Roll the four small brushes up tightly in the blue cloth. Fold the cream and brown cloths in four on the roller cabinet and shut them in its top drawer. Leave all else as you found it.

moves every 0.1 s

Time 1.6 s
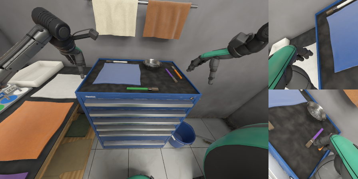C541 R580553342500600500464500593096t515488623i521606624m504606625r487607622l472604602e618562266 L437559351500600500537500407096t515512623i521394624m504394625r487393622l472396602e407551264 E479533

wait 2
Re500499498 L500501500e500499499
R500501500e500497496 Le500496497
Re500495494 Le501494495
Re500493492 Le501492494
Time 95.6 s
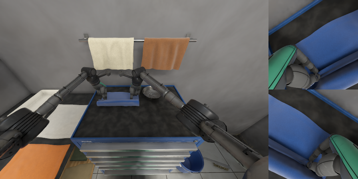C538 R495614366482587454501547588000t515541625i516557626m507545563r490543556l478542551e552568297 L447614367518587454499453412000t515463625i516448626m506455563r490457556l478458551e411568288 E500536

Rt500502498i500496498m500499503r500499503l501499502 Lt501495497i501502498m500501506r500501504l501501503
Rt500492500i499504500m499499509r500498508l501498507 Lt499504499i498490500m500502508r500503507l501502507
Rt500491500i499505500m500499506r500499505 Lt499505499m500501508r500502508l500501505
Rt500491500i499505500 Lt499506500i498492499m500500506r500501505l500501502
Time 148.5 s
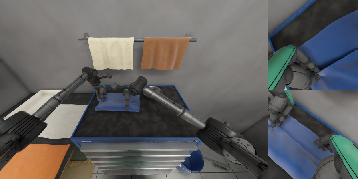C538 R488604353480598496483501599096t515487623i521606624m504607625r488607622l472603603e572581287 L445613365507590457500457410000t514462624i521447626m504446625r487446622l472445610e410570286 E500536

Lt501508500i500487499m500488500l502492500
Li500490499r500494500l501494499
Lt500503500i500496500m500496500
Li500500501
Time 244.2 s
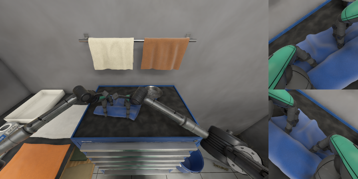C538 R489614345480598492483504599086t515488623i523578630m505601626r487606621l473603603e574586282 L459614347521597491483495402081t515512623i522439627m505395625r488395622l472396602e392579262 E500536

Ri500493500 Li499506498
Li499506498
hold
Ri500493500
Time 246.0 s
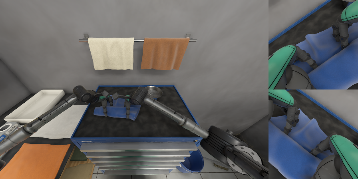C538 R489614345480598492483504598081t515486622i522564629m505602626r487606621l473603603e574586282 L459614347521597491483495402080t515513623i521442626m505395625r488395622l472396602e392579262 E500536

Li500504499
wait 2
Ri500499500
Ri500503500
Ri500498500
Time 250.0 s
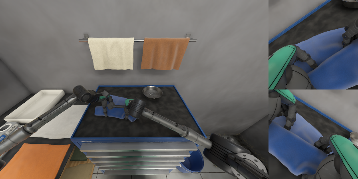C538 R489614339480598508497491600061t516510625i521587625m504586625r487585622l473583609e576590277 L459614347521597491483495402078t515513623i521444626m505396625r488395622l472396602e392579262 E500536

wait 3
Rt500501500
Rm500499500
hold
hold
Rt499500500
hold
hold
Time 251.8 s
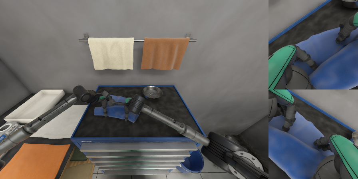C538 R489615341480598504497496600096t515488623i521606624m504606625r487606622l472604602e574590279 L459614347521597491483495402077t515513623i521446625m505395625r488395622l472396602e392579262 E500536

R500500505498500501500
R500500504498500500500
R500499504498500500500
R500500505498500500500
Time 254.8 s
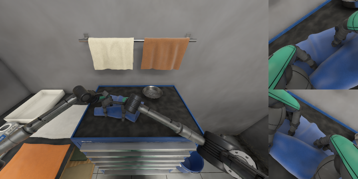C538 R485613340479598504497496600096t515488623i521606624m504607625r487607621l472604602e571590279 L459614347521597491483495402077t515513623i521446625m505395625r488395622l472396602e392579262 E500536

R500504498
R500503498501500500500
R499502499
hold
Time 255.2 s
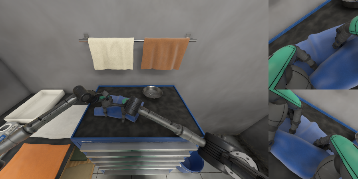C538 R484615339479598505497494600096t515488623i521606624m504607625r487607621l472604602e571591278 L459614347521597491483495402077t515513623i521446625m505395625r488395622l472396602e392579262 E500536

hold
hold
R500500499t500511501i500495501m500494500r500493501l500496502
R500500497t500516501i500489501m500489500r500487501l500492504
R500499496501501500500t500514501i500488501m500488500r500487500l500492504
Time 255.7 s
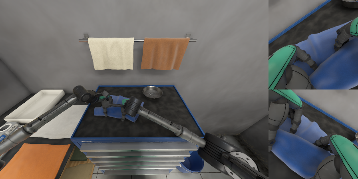C538 R484615338479598505497494600083t515500624i521597625m504599625r487598622l472599605e571591278 L459614347521597491483495402077t515513623i521446625m505395625r488395622l472396602e392579262 E500536

R500499495t500506500i500489500m500488500r500489500
R500499495501501500500t500502500i500495500m500495500r500496500l500494503
R499500496501501500500t500503500i501500500m501500500r500496500l500494503
R499499496t500509500i500498500m500499500r500496500l501493502
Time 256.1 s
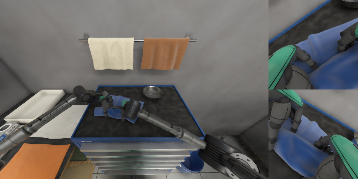C538 R484614337479598507498493600072t515505624i521592625m504592625r487590622l472592608e571592277 L459614347521597491483495402077t515513623i521446625m505395625r488395622l472396602e392579262 E500536

R499499496501501500500t500513500i500495500m500498500
R500499496502501500500t500510500i500496500
R500500496i500497500m500497500r500496500l500498500
R500500495501500500500i500497500m500496500r500495500l500496500
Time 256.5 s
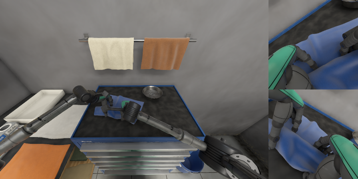C538 R484614335479597509499491600057t515516624i521587625m504589625r487586622l473587609e572592277 L459614347521597491483495402077t515512623i521446625m505395625r488395622l472396602e392579262 E500536

R499500495501500500500r500495500
R499500495501501500500t500499500r500496500l500497500
R499499496501501500500m500498500r500497500l500498500
Rr500497500
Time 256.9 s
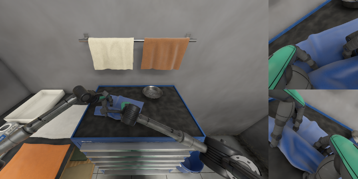C538 R484614333479597511500489599055t515515624i521585625m504586625r487581622l473583609e572593276 L459614347521597491483495402077t515512623i521446625m505395625r488395622l472396602e392579262 E500536

Rl500499500
R500500500l500499500
hold
hold
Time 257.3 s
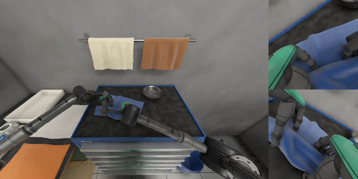C538 R484614333479597511500489599055t515515624i521585625m504585625r487580622l473582609e572593276 L459614347521597491483495402077t515512623i521446625m505395625r488395622l472396602e392579262 E500536

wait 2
R500500499
R500500497
R500501495
R499501495
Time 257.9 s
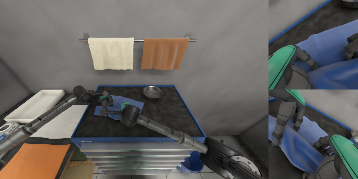C538 R484614332479597511500489599055t515515624i521585625m504585625r487580622l473582609e572593275 L459614347521597491483495402077t515512623i521446625m505395625r488395622l472396602e392579262 E500536

R499501495
R499500495
R500501495
R499501495
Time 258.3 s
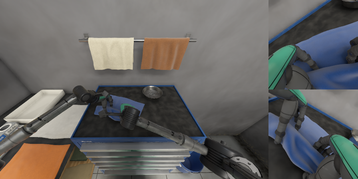C538 R483614330479597511500489599055t515515624i521585625m504585625r487580622l473582609e572594275 L459614347521597491483495402077t515512623i521446625m505395625r488395622l472396602e392579262 E500536

R499501496e502499500
R499501496e502499501
R500501496
R500501495
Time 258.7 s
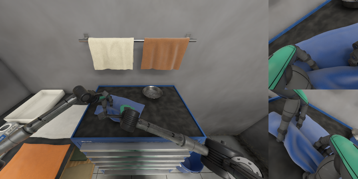C538 R483615328479597511500489599055t515515624i521586625m504585625r487580622l473582609e572594275 L459614347521597491483495402077t515513623i521446625m505395625r488395622l472396602e392579262 E500536

hold
hold
hold
hold
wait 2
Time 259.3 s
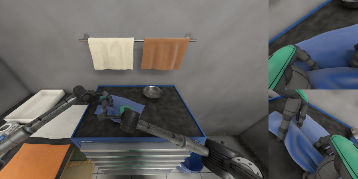C538 R483615327479597511500489599055t515515624i521586625m504585625r487580622l473582609e572594274 L459614347521597491483495402077t515513623i521446625m505395625r488395622l472396602e392579262 E500536

R499501500499500500500
R499502500497500500500
R499503501495500500500
R500503501
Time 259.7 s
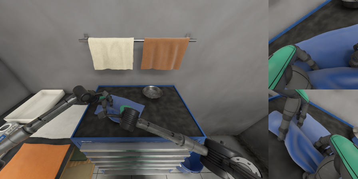C538 R483615327479597507501493600056t515515624i521587625m504585625r487580622l473582609e572594275 L459614347521597491483495402077t515513623i521446625m505395625r488395622l472396602e392579262 E500536

hold
hold
hold
hold
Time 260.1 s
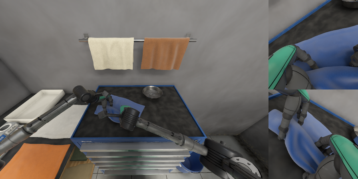C538 R483615327479598507500493600055t515515624i521585625m504585625r487580622l473582609e572594275 L459614347521597491483495402077t515513623i521446625m505395625r488395622l472396602e392579262 E500536

hold
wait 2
L500499499500500500500t500488502i501477503m499512500r500510500l500508504
L500498499500501501500t500494502i500458501m499508500r500508500l500504502
L500496498500501501500t500501500i500453498m499500500r500501500l500499499
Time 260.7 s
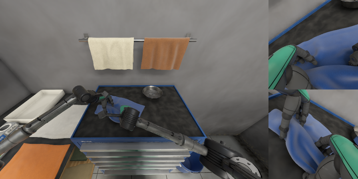C538 R483615327479598507500493600055t516514624i521585625m504585625r487580622l473582609e572594275 L459614346520598491482495402082t515507624i522416628m504404625r488402622l472401605e392578261 E500536

L500495498501500500500t501507498m500492500r500492500l500494497
L499495498502500500500i500486497m500492500r500492500
L499496497502500500500t500502499m500495500
L499497496502501500500
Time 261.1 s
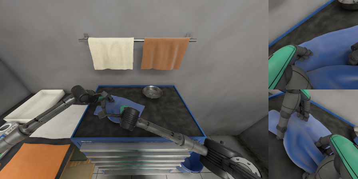C538 R483615327479598507500493600055t516515624i521585625m504585625r487579622l473582609e572594275 L459612346520598494482497402096t515512623i521394624m504394626r488394622l472395602e391578260 E500536

L498499496
L497500496501502500500
L498500497501502500500
L498499497501502500500
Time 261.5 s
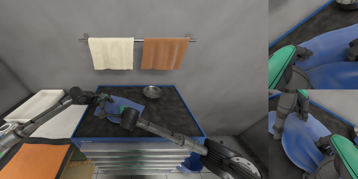C538 R483615327479598507500493600055t516515624i521585625m504585625r487579622l473582609e572594275 L458612344520598495480499402096t515512623i521394624m504394626r488394622l472395602e389577259 E500536

L498500496501502500500
L497500496
L498500496501502500500
L498500497
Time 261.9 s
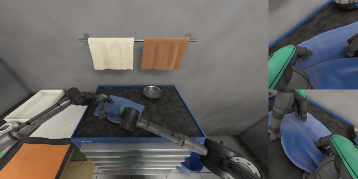C538 R483615327479598507500493600055t516515624i521585625m504585625r487579622l473582609e572594275 L457612343520598496477500403096t515512623i521394624m504394626r488394622l472395602e387576257 E500536

L498500496501502500500
L498500496
L498500496501502500500
L498500497
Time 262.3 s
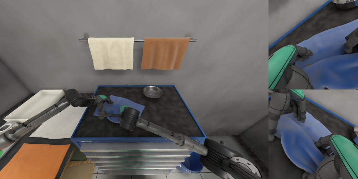C538 R483615327479598507500493600055t516515624i521585625m504585625r487579622l473582609e572594275 L456612341520598496475502403096t515512623i521394624m504394626r488394622l472395602e386575255 E500536

L498500497501502500500
L498501497
L498502496501501500500
L498502497501501500500
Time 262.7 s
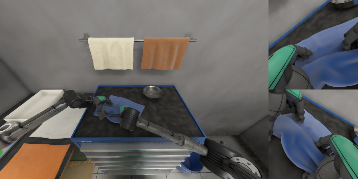C538 R483615327479598507500493600055t516515624i521585625m504585625r487579622l473582609e572594275 L456613340520598497473503404096t515512623i521394624m504394626r488394622l472395602e385574253 E500536

L499503497
L499503497500502500500
L499504497
L498503497501501500500
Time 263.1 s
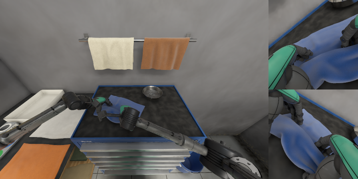C538 R483615327479598507500493600055t516515624i521585625m504585625r487579622l473582609e572594275 L455614339520598497471503404096t515512623i521394624m504394626r488394622l472395602e384573252 E500536

L498503497501501500500
hold
L500501499
hold
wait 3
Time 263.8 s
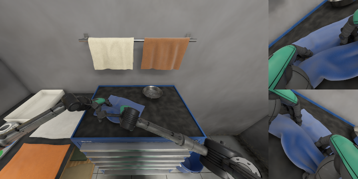C538 R483615327479598507500493600055t516515624i521585625m504585625r487579622l473582609e572594275 L455615338520598498470504405096t515512623i521394624m504394626r488394622l472395602e383573251 E500536

hold
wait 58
R500499499501500501500t500502500i500498500 L501499499t500490502i500508502m500504500r500504500l500503502
R500498498502501501500t500504500i500497500m500499500 L501498498501500500500t500484502i500513502m500509500r500509500l500507504
R500497498503502500500 L501498497t500483502i500515501m500511500r500512500l500509505
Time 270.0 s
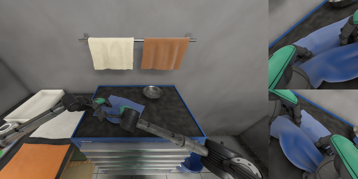C538 R483615327479597508501492600053t516516624i521584625m504585625r487579622l473582609e572594274 L455614338520598499470505405084t515501625i521404626m504400626r488400622l472400605e383573251 E500536

R500497498503502500500r500499500l500499500 L500498497501500500500t500488500i500510499m500511499r500512500l500509504
R500497499503502500500t500503500i500497500m500498500l500498500 L500498498501500500500t500489500i500509499m500511500r500512500l500510504
R500498499503502500500 L500499499t500490500i500511500m500512500r500512500l500509502
Rt500503500m500498500r500499500 L501500499501500500500t500494500i500506500m500512500r500511500l500509501
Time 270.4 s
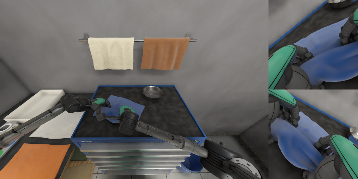C538 R483614327479597513504487599049t516518624i521582625m504583625r487579622l473580609e571595274 L455614337520598500470506405056t515487625i521418625m504414625r488415622l472412609e382572250 E500536

Ri500497500m500498500r500498500l500499500 Lt500496500i500505500m500505500r500505500
Rt500503500l500498500 Li500503500m500505500r500504500l500505500
Ri500497500r500498500 Lm501500500r500505500l500506500
Rt499504500m500499500 Lt500497500i500503500m500501500r500506500l500506500
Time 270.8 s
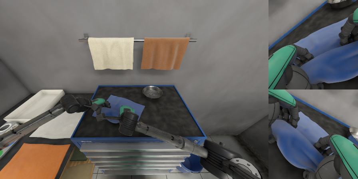C538 R483614327479597513504487599047t516519625i521581626m504581625r487577622l473578609e571595274 L455614337520598500470506405050t515485625i521421625m504420625r488422622l472420609e382572250 E500536

Rt499504499i500497500m500498500r500498500l500499500 Lt501496500i500503500m500501500r500505500l500505500
Lr500503500
Rt500496500i500496500m500497500r500502500l500502500 Li500503500m500502500r500503500l500503500
Ri500495500 Lm500502500r500503500l500503500
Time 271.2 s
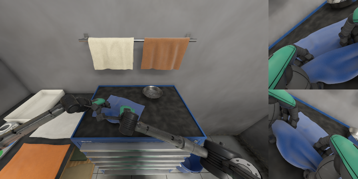C538 R483614327479597513504487599046t515518624i521581626m504579625r487576622l473579609e571595274 L455614337520598500470506405045t515482625i521424625m504421625r488427622l472425609e382572250 E500536

Rt500495500i500494500 Li500502500m500502500
Lm500502500r500502500l501502500
Rt499499500i501496499 Li500501500l501502500
Li500501500m500501500r500502500
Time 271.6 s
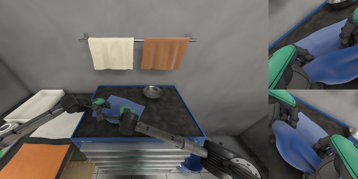C538 R483614327479597513504487599048t515514624i521577625m504578625r487578622l473580609e571595274 L455614337520598500470506405043t515482625i521426625m504423625r488429622l473427609e382572250 E500536

Rt499501500 Lm500501500
Lt500498500i500501500l500501500
Rt499498500i500502500m500504500r500504500l500504500 Lt500499500
R500500501t499492500i500509501m500509500r500510500l500510500 L500500501t499506501i500493502m500493501r500491502l499493501
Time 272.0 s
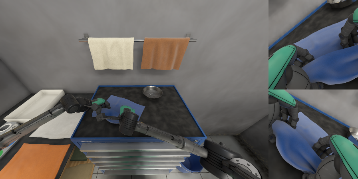C538 R483614327479597513504487599051t515513625i521578625m504580625r487580622l473582609e571595274 L455614337520598500470506405042t515482625i521426626m504424625r488430622l473428609e382572250 E500536

R500500502499501500500t499484499i500516500m500514500r500514500l500513499 L500500502t500520501i500481502m500480502r500480502l499478498
R501500503t500483500i500520500m500517500r500516500l500513497 L501500503499500500500t500528499i500471499m500475501r500472501l499470494
R501499503499501500500t501484500i500517500m500518500r500514499l500512495 Lt500523497i500479497m500479499l500478494
R501499504499501500500t501488499i499511500m500515500r500512500l500510495 L501500502i500487497m500487498r500483498l501489495
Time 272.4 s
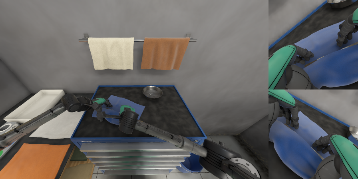C538 R483614328479597512505489599093t515493624i522601625m504600626r487599622l472599605e571595274 L455614338520598499470505405096t515510624i521399626m504398626r488402624l472399604e383573251 E500536

R501499503499501500500i499505499l500507496 L500500502r500489498l501496498
R501500503499501500500i500503499r500506500 L500500503
R501500503499501500500 L501499503r500497499
R500500503499501500500 L501499502499500500500
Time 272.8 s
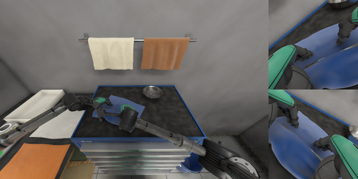C538 R484614329479597511507490599096t515488623i521603625m504606626r487606622l472604602e570594274 L456614339520598499470505405096t515512623i521396625m504394625r488393622l472397603e384573252 E500536

R500500503499501500500 L501500502
R501500503499501500500l500499501 L501500502
R501500503499501500500 L501500503
R501500503499501500500l500501500
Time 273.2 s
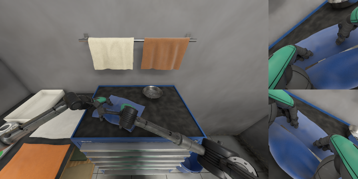C538 R484614330480597510508492599096t515488623i521603625m504606626r487606622l472603603e570594275 L456614340520598498470504405096t515512623i521396625m504394625r488393622l472397603e384574253 E500536

R501500503498501500500 L500500503499500500500
R501500503 L501500503
R500499503499501500500 L501500503
R500499503499501500500 L501500502
